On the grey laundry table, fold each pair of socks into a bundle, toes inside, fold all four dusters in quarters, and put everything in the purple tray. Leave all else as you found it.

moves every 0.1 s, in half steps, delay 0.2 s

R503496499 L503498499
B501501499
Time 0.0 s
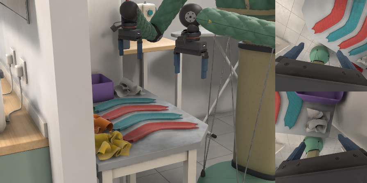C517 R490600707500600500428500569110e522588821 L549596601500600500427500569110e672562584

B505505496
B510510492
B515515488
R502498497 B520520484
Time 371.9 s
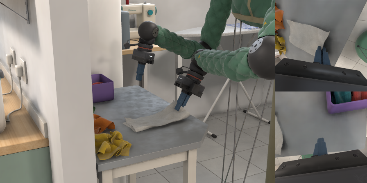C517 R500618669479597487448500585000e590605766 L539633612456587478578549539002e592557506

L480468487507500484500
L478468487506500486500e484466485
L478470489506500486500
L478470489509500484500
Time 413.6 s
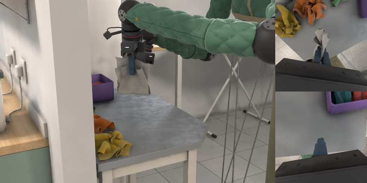C517 R500618668479597488448500585000e590605766 L495589589501599512531488594004e591545497

L452492562482524507500
L450496562486524510500
L450498560488522512500
L448496562488520512500e432486556
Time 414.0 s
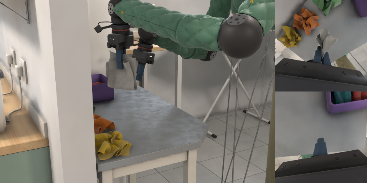C517 R500618669479597487448500585000e590605766 L484588602498600498547503588004e572544510

L444496564488522514500
L444496564488522512500
L442496568488522512500
L442496566488522512500
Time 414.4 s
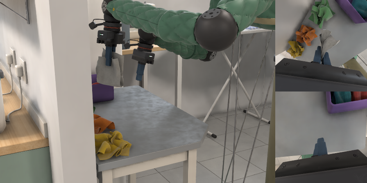C517 R500618669479597487448500585000e590605766 L472588616489599490560515578004e558541521

L444496560490522512500
L444496560490522514500
L444496560490522514500
L446496556488520512500e454476562
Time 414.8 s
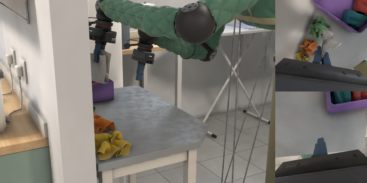C517 R500618669479597487448500585000e590605766 L459588630479596484570526566004e546538535

L446496552488522512500
L450496546490520512500
L471496527494512508500
L494496508
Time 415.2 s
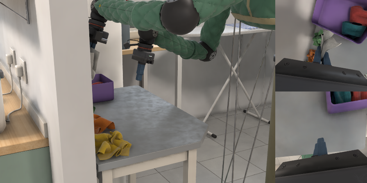C517 R500618669479597487448500585000e590605766 L446588642468593479577538551004e536533548

hold
hold
hold
hold
